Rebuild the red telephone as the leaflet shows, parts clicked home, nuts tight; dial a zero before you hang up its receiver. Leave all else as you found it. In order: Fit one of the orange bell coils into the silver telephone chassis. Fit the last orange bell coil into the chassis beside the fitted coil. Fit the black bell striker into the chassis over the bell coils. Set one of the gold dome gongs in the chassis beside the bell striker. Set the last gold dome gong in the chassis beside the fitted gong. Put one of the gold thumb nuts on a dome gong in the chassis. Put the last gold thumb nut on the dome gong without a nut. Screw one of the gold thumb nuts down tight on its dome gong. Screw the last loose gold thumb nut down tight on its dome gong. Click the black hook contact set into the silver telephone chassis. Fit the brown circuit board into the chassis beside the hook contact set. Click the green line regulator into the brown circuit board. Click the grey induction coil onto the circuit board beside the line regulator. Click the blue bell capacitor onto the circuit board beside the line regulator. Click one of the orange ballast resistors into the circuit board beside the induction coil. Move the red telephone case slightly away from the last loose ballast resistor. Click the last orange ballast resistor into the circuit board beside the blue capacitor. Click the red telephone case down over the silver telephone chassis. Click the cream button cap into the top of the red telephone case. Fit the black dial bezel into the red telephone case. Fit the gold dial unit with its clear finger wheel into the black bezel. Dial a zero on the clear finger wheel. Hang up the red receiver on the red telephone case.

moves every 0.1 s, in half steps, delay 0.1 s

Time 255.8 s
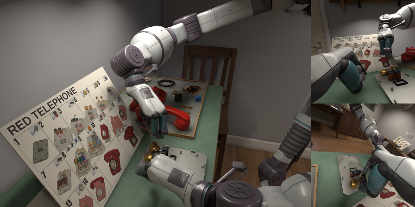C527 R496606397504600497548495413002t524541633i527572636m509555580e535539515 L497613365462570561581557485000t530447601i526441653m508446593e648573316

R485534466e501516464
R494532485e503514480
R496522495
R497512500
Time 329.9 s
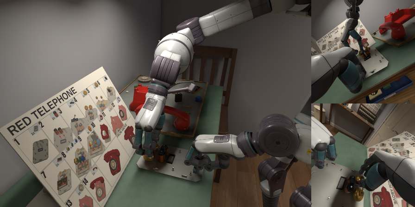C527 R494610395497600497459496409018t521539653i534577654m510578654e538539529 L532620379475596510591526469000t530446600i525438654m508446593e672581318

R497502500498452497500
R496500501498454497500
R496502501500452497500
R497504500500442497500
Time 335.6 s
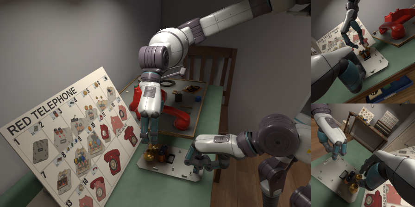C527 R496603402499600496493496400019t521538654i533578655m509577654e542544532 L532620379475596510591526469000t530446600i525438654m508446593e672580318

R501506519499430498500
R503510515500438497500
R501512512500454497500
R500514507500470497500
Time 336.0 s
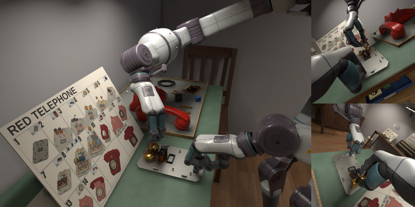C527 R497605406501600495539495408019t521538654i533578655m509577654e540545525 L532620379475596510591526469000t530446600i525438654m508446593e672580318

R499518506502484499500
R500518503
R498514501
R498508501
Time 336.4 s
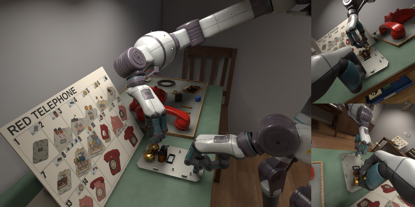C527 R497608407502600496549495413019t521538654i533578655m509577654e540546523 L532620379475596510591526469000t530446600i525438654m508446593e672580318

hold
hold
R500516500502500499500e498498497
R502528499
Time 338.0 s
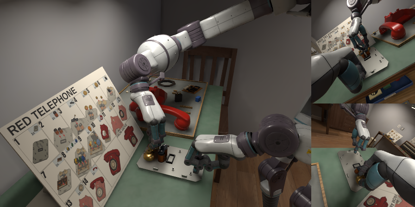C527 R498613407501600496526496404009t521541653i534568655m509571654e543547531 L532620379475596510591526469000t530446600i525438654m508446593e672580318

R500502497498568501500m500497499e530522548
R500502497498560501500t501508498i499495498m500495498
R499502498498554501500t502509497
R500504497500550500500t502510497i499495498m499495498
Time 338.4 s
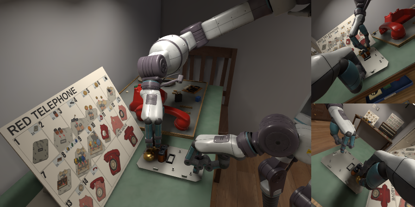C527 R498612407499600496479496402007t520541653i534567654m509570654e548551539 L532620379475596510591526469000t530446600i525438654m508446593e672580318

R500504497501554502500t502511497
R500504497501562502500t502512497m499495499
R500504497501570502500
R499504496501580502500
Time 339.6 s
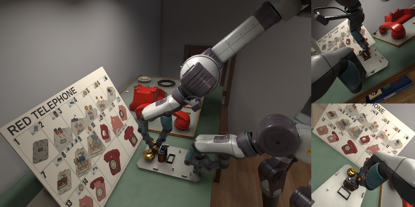C527 R498612407495600501402495518007t520542653i534566654m509571655e561577511 L532620379475596510591526469000t530446600i525438654m508446593e672581318

R499500498503496500500t500499500m500501500
R500494497502484499500t500499500i500501500m500501500
R499488498500464497500t500498500i500502500m500502500
R498490501500440497500t500495500i500506500m500505499e483466572
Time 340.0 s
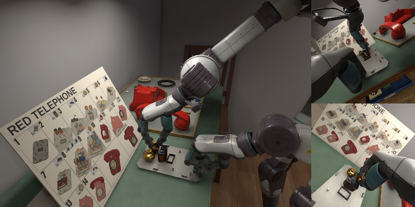C527 R498611406495600501401494509010t519540653i534568654m509573655e560575515 L532620379475596510591527469000t530446600i525438654m508446593e672581318

R500498503499418498500t501497500i500509500m500506499e480452594
R498502504499404498500t502499500m500504500
R498502504498400497500t502502500
R497500502496406498500i500502501e474432569
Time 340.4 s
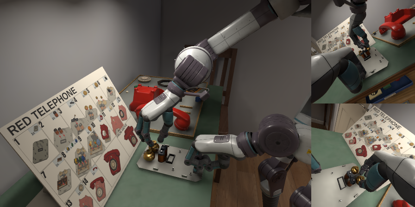C527 R498610407495600500414496450020t521537653i534576654m508578654e555564533 L532620379475596510591526469000t530446600i525438654m508446593e672581318

R497500502495416496500m501500500
R495502504496424495500
R495500504498436497500
R494500502498444497500
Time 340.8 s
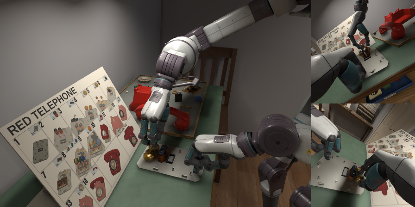C527 R498610407497600497458496409019t521538653i534578655m509578655e549552539 L532620379475596510591526469000t530446600i525438654m508446593e672581318

R496502501498448497500
R496502501499450498500
R496502501500442497500
R496502501500432497500
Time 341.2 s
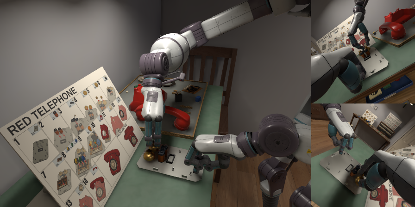C527 R498610407499600496496496400019t521538653i534578655m509578655e545548535 L532620379475596510591526469000t530446600i525438654m508446593e672581318

R496502498500430497500
R497502500500438497500
R497500500500452497500
R497500500502474499500
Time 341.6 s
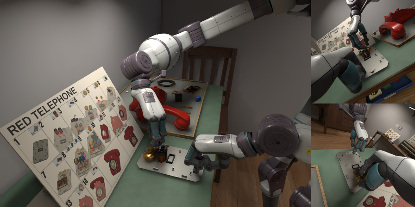C527 R498610407502600495542495409019t521538653i534578655m509578655e541548524 L532620379475596510591526469000t530446600i525438654m508446593e672581318

R499502498502490499500
hold
hold
R499510498
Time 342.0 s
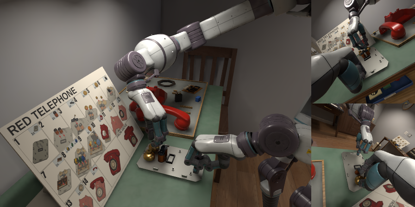C527 R498610407502600496549495413019t521538653i534578655m509578655e541548522 L532620379475596510591526469000t530446600i525438654m508446593e672581318

R499516498500498500500 Li498492501
R499516498
R497512500t500501500i500498500m500498500
Rt500504500i500496500m500495500
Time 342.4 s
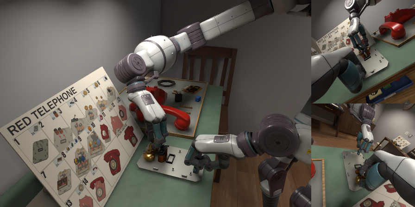C527 R498612407502600496550495414018t521538653i533576654m509578654e541549522 L532620379475596510591526469000t530446600i525438654m508446593e672581318

R500506500500502500500i500495500
Rt500504500i500495500m500496500
R499502498502504499500t500499500i500495500m500495500
Ri500495500m500498500
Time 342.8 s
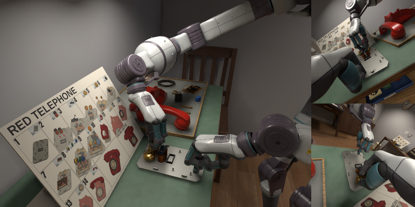C527 R498613407502600496549495413011t521541653i533571655m509572654e541549522 L532620379475596510591526469000t530446600i525438654m508446593e672581318

R499504498500506500500i500494500m500501500e499494508
R497504500500522500500t501505499i500499499m499499499
R498502501500542500500t501510498i499499499m499497499
R498504501500560500500t501514497i499497498m499494498
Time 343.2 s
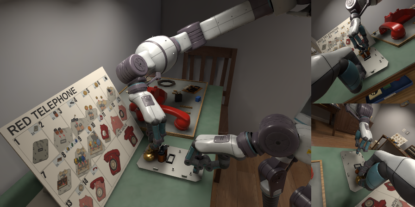C527 R498613407502600496538496408010t521540653i534568655m509571654e543549527 L532620379475596510591527469000t530446600i525438654m508446593e672581318

R500502500498570501500i499495498e527512560 Li499493501
R500504497498570501500e535528548
R500504497498562501500t503511497
R500504497500554500500
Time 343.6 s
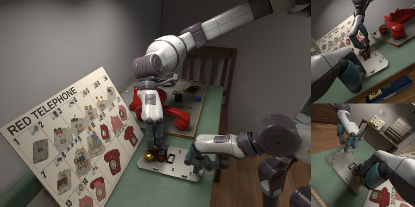C527 R498613407500600496489496401006t519542653i534567654m508570654e548553537 L532620379475596510591526469000t530446600i525438654m508446593e672580318

R500504497500550500500
R500504497501554502500
R502504496501562502500
R501504494501570502500
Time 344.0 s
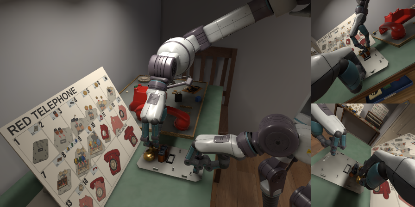C527 R498612407498600496451496413006t519543653i534567654m508571654e553558539 L532620379475596510591526469000t530446600i525438654m508446593e672580318

R501504494501582502500
R501504494501592502500
R500504493501598502500
R498504494503600500500e523562396
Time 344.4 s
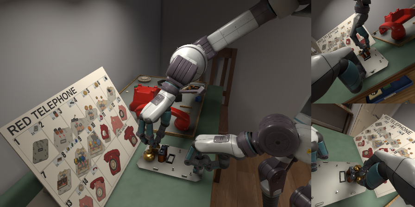C527 R498612407496600498410495458005t519543653i534566654m508570654e560572528 L532620379475596510591526469000t530446600i525438654m508446593e672580318

R498504494503586500500t506511497i499499500
R499504496504566502500t506509498
R499504496503540500500t502504499i500499499m500498499
Rt498500500i500499499m500501500
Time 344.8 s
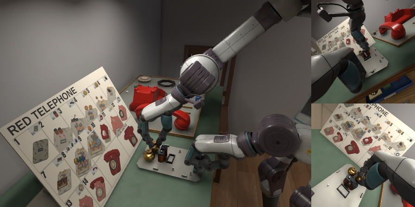C527 R498612407494600500401494513006t520543653i533567654m508570654e563580512 L532620379475596510591526469000t530446600i525438654m508446593e672581318

R498502497503500500500t498499500
R498500497503496500500i500500499m500502500
R499494498502482499500t500499500i500501500e489486518
R499488498500462497500t500498499i500502500m500503500
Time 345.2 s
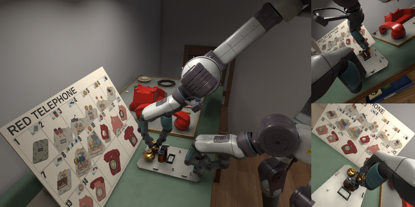C527 R498612406494600501401494513008t518541653i534567653m508572654e562579512 L532620379475596510591526469000t530446600i525438654m508446593e672581318

R498490501500438497500t501495500i500506501m500505500
R500498503499416498500t502496500i500508501e481454593
R498502504499402498500t503499501i500507501
R498500504498400497500i500505500m501501500
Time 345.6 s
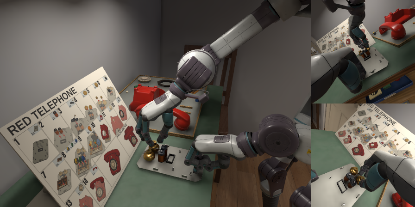C527 R498610406494600500407495463018t519537653i534574654m508577654e558569529 L532620379475596510591527469000t530446600i525438654m508446593e672581318

R498502504496406495500t502501500
R497500502495416496500i500501500e468434544
R494500502496424498500
R494500502498434497500
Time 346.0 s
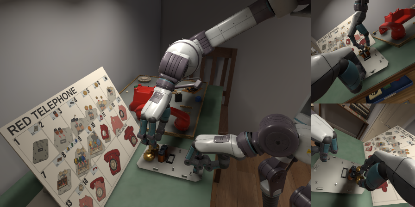C527 R498610407496600497450496414019t521538653i534577654m509578654e551556539 L532620379475596510591526469000t530446600i525438654m508446593e672581318

R496502501498444497500
R497502500498450497500
R496502501498448497500
R496502501500438497500
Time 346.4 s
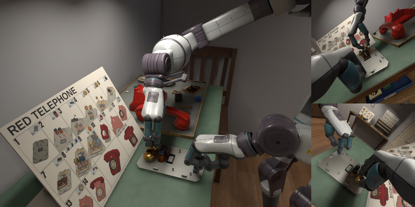C527 R498610407499600496489495401019t521538653i534577654m509578654e547551536 L532620379475596510591526469000t530446600i525438654m508446593e672581318

R497502500500430497500
R496500498500432497500
R496502498500440497500
R496500498499454498500
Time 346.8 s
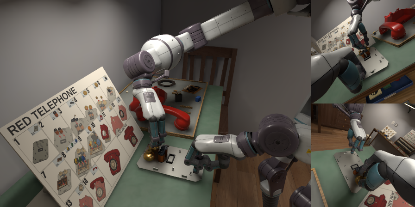C527 R498610407501600496537495407019t521538653i534577654m509578654e543550525 L532620379475596510591526469000t530446600i525438654m508446593e672581318

hold
R500502500502494499500
hold
hold
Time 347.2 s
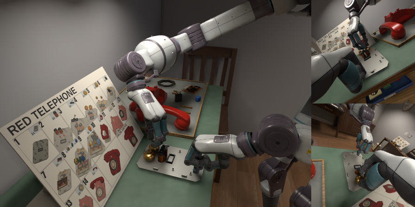C527 R498610407503600496550495414019t521538653i534577654m509578654e542550522 L532620379475596510591526469000t530446600i525438654m508446593e672581318

R497508500
R497514500502502499500
R500514500
R500510500t500502500i500499500m500499500
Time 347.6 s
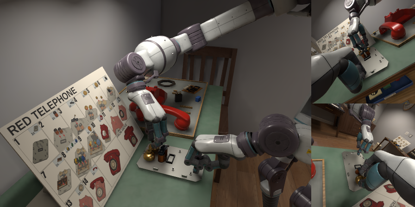C527 R498612407503600496550495413019t521538653i533576654m509578654e542550521 L532620379475596510591526469000t530446600i525438654m508446593e672581318

R500508500500502500500t500505500i500496500m500495500
hold
R499504498500502500500t500502500i500497500m500495500
R499502498500504500500t500499500i500496500m500495500
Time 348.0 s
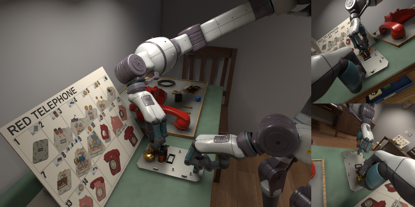C527 R498612407503600496549495413012t521541653i533573654m509573654e542551522 L532620379475596510591526469000t530446600i525438654m508446593e672581318

Rm500495500
R497502500500506500500i500496500m500495500e499494508
R497502500500522500500i500496501m499500500
R498504501501542502500i500496500
